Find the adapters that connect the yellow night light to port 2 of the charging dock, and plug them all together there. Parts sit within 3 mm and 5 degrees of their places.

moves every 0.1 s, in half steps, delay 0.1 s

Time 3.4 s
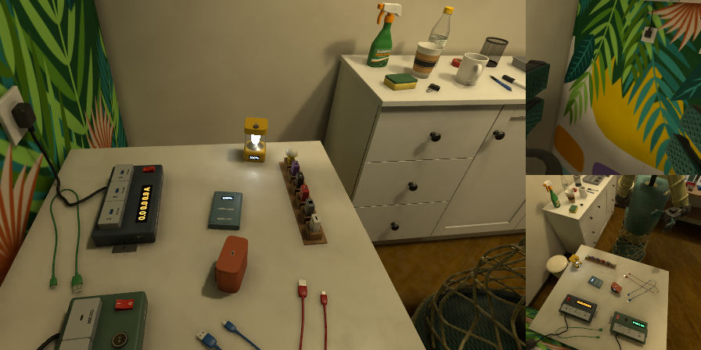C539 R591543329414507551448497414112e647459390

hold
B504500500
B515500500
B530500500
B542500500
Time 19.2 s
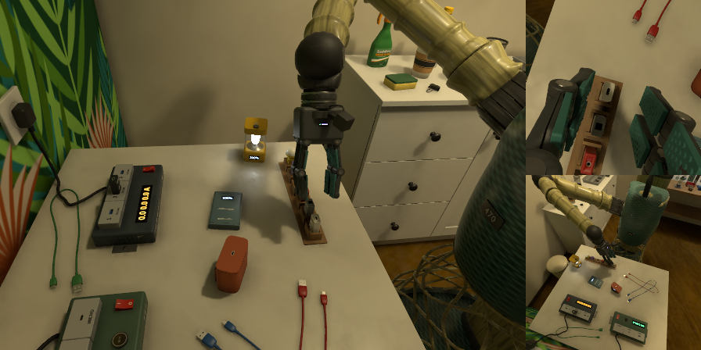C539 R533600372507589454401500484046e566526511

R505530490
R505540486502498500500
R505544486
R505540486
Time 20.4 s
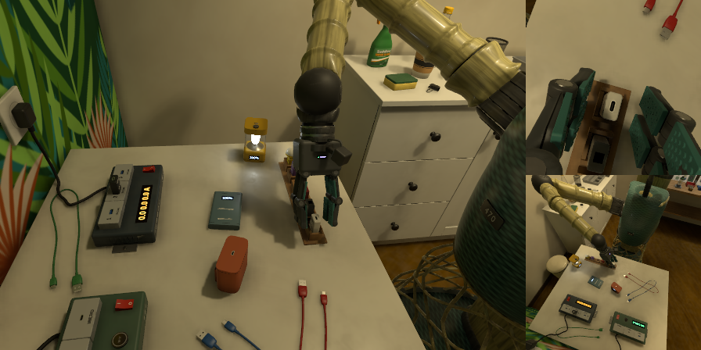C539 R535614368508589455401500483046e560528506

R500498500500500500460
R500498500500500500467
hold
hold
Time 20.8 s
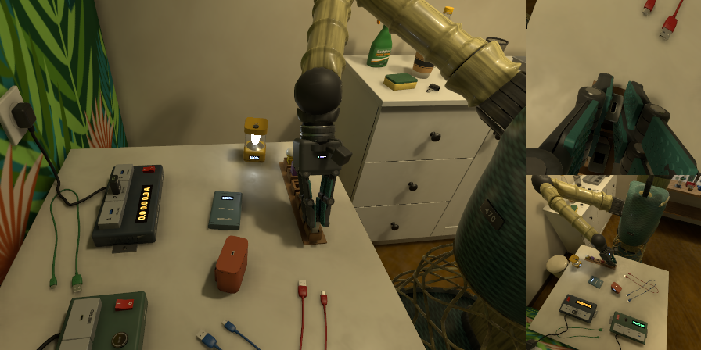C539 R535614368508589455401500483013e560528506

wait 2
R500486500
R500468500
R498448500e513490507
R490436501e515488507
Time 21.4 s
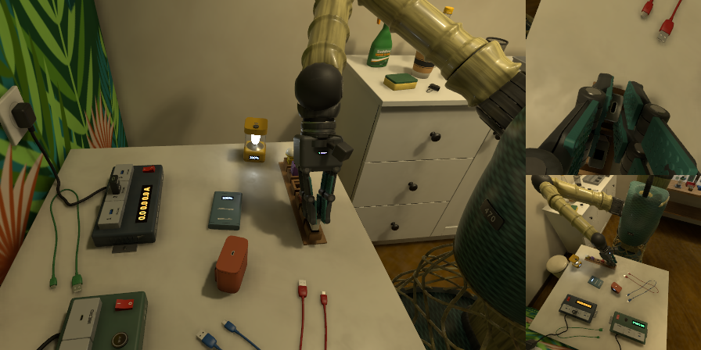C539 R535610368508589455401500484013e561526506

R464436505e508492503
R434444509
R411464512
R399484513
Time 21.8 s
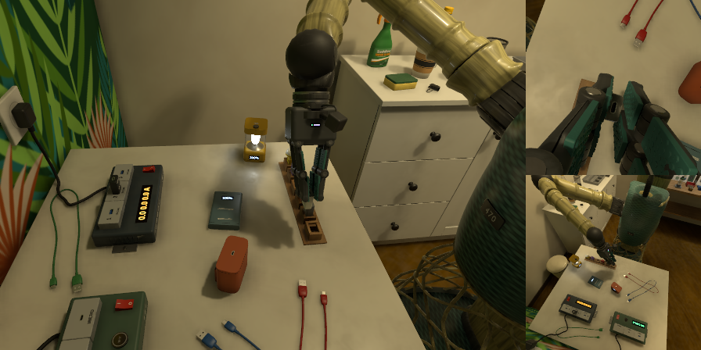C539 R527597369508589455401500483013e563525507

R397494513
R397496513e473518480
R395496514500502502500e470520478
R395496514
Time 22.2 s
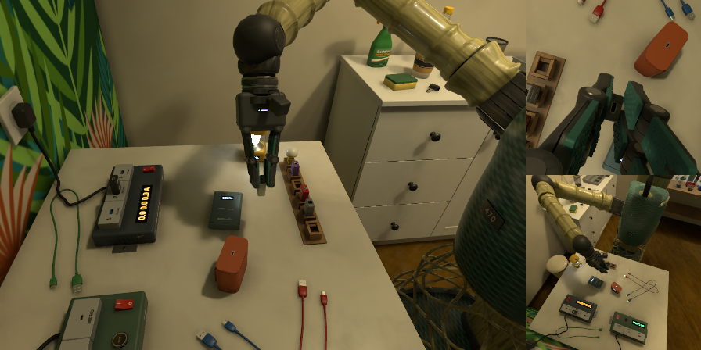C539 R504594372509589455401501483013e557528503

R397496513
R397496513
R395496514
R395496516
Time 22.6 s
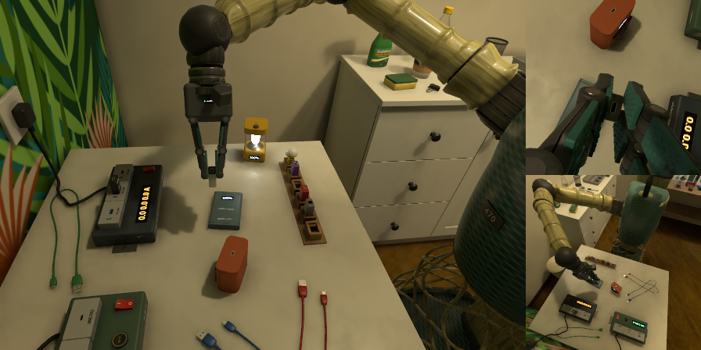C539 R481593375508589454401501483013e550531496

R397496513
R397496513500502502500e461522455
R399498513
R405498513
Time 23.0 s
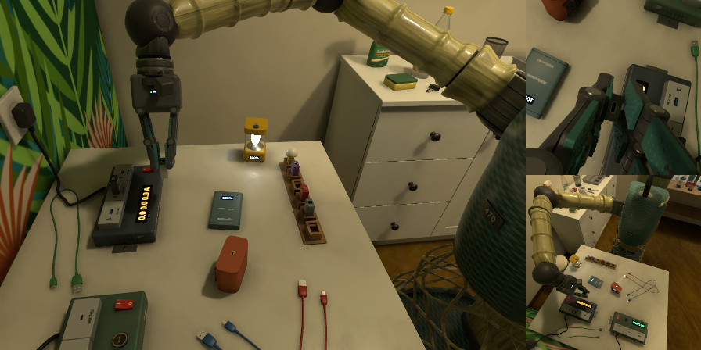C539 R458592379508588454401501484013e542535486

R418496510
R434496507
R452498505
R470500502
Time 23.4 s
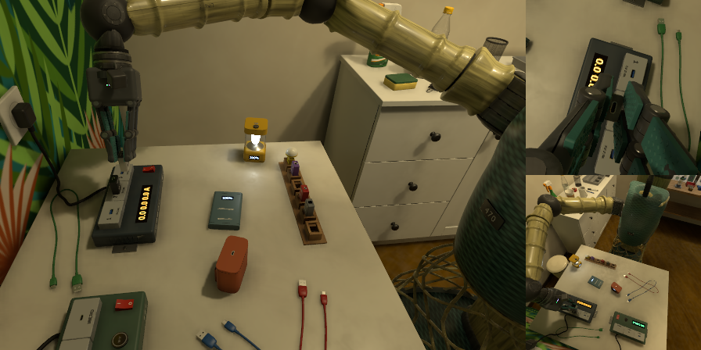C539 R440592381508588454401501484013e535539476

R486500501
hold
hold
R496510494
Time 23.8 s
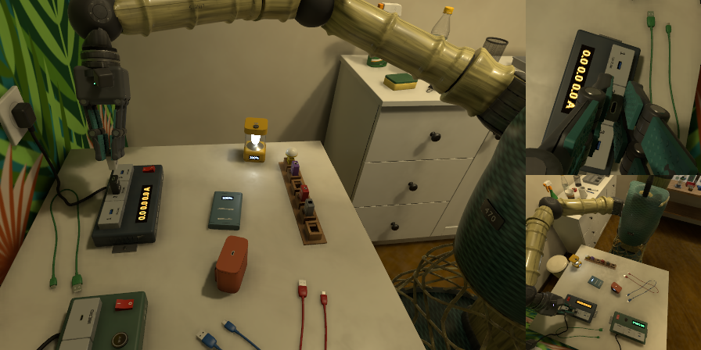C539 R436592382508589454401500484013e533540473

R493520490
R493522490
R498516494
R500512498
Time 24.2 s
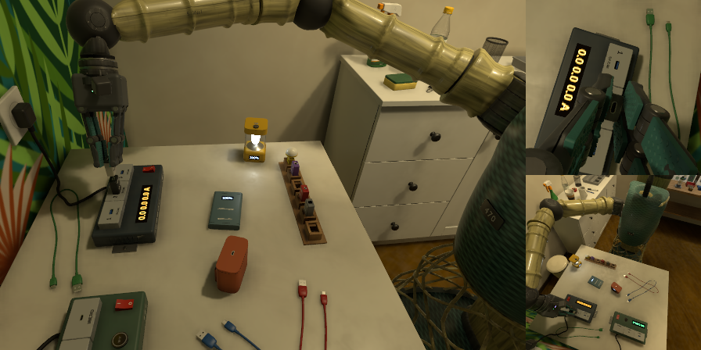C539 R434595380508589454401500484013e532541471

R500510498
R500508500
R500510500
R500512498
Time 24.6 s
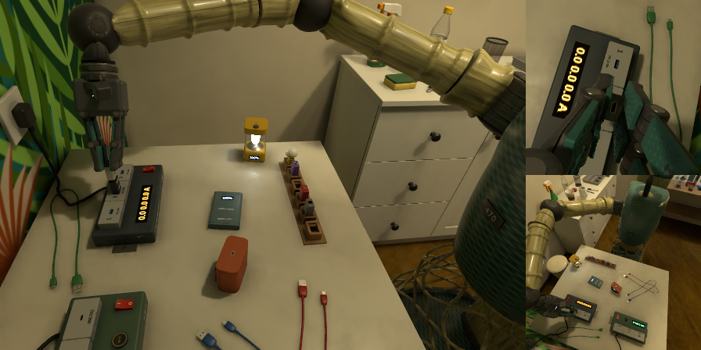C539 R434597380507589454401500484013e532542471

R500516498
R500520498
R500522498
R500522498
